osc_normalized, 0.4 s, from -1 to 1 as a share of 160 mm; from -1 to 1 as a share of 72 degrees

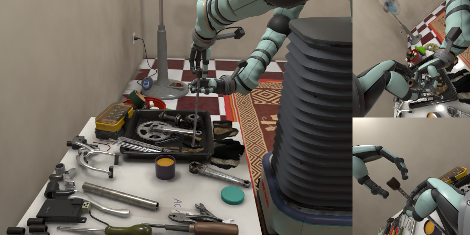R 492 80 605, 37 93 0, 93 -37 0, 0, tips 15 30 90, 16 44 91, 5 38 53. L 482 69 660, -2 1 -100, -40 92 2, 39, tips 13 -13 105, 18 -65 106, 3 -64 106. Camera 483 937 969, 7 -88 -46, -100 -8 0

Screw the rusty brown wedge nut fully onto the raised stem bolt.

[0.000, 0.000, 0.000, 0.000, 0.000, 0.000, 0.99, 0.000, 0.000, 0.000, 0.000, 0.000, 0.000, 0.000, 0.000, 0.000, 0.024, 0.003, 0.003, 0.003, -0.007, 0.635, 0.04, 0.000, 0.000, 0.000, 0.000, 0.000, 0.000, 0.000, 0.000, 0.000]
